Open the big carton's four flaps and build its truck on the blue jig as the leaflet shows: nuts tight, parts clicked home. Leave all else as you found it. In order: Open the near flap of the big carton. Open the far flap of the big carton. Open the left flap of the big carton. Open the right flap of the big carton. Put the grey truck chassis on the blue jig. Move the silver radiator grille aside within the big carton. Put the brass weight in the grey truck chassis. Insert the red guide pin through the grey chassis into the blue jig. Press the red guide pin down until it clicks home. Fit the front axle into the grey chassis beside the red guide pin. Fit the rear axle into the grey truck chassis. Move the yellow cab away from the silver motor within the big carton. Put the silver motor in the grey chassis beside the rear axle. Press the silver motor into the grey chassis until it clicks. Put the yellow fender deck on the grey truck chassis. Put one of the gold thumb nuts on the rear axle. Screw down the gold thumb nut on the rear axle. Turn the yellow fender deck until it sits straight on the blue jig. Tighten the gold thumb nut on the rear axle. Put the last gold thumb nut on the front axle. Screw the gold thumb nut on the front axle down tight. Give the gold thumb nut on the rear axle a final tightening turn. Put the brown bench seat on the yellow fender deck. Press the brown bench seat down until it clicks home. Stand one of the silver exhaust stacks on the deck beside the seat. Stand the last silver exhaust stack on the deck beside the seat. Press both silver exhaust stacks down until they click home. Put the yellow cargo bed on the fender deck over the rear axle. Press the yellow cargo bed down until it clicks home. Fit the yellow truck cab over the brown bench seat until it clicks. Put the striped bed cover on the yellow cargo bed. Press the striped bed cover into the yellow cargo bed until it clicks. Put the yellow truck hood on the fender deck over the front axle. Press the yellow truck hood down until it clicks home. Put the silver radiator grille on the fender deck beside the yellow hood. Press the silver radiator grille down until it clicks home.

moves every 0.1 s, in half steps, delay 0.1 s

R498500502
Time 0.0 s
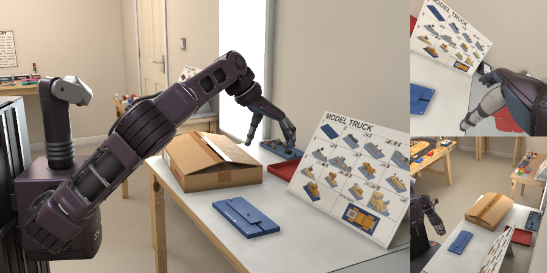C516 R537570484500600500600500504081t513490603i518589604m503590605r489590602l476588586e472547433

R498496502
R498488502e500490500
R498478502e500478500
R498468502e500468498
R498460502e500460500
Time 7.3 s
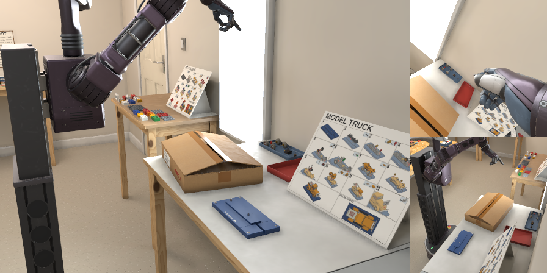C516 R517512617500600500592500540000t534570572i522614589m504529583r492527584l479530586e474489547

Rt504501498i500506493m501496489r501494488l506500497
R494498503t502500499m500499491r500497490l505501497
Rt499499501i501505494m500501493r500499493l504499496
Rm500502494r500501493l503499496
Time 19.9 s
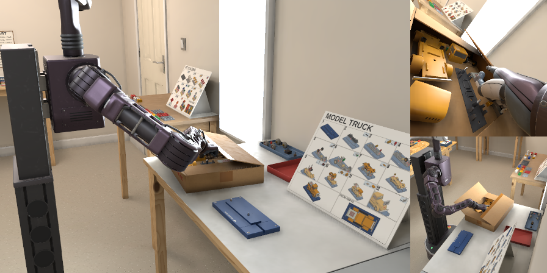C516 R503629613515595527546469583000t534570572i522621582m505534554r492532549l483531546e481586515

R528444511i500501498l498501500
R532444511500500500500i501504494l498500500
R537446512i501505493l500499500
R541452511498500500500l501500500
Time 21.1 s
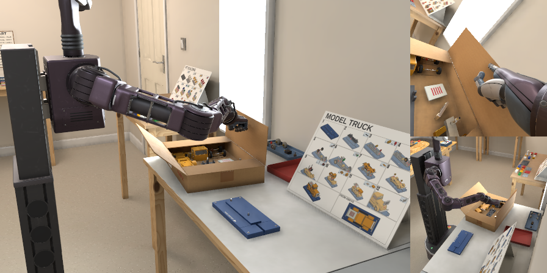C516 R532607623516596524554471579000t534570572i522626574m505534554r492532549l482532546e493569529

R555520523498514500500i500497504
R551528522498512500500i501498503
R546536518498510500500
R542542517498508500500i501503495
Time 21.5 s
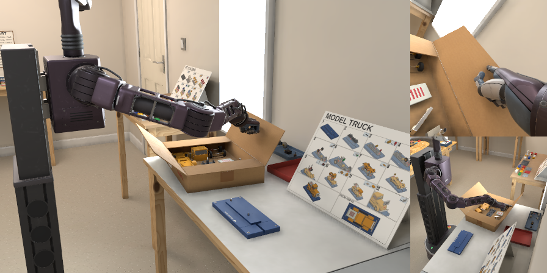C516 R544612627517596521561473574000t534570572i522622580m505534554r492532549l482532546e494569539

R535550514496508501500i501505493
R529554513496508501500i501505492
R522550510498508500500i500505492
R516542509500506500500i500503494
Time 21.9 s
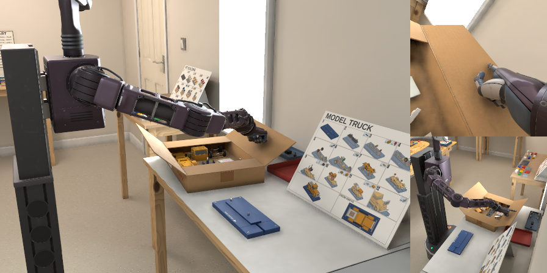C516 R551622630517597518566475571000t534570572i524626574m505534554r492532549l482532546e492572550

R509528505500504500500i499501498
R503514504i499497505
Ri499496507m500501500
Ri500496506m499501500
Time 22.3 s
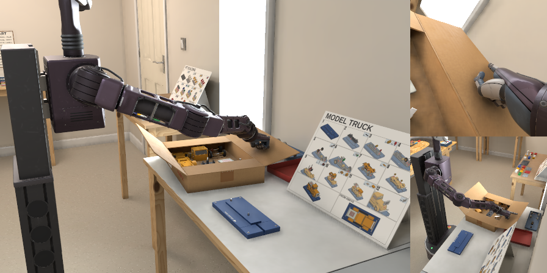C516 R553627631517597518567476570000t534570572i523626575m505534554r492532549l482532546e490574556

R492496499498500500500i500496505
R483488497
R466472492496500503500i500498502e511488459
R449456487495500505500m501499500e515482445
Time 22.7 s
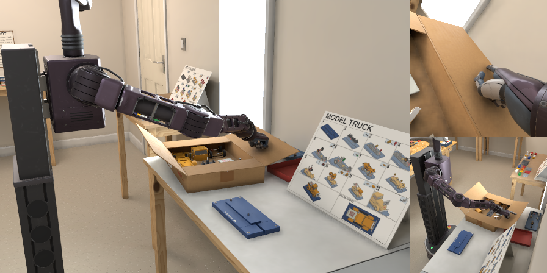C516 R551626631516597517568477570000t534570572i523621581m504534554r492532549l482532546e490574554

R429446480491502508500e514478439
R413444477488502512500
R400456475485504517500
R392474476481506522500
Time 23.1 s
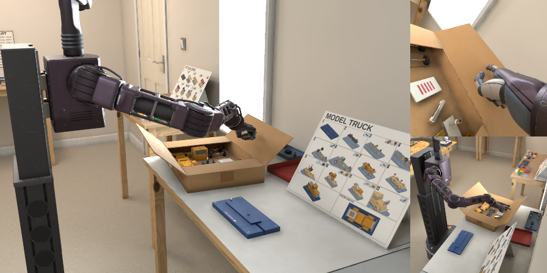C516 R536615626511599510570485570000t534570572i523620581m505534554r492532549l482532546e493570542

R390486477480508524500
R394488476478508524500e506484497
R407490480479506520500e510468500
R424492483483504517500e513456504
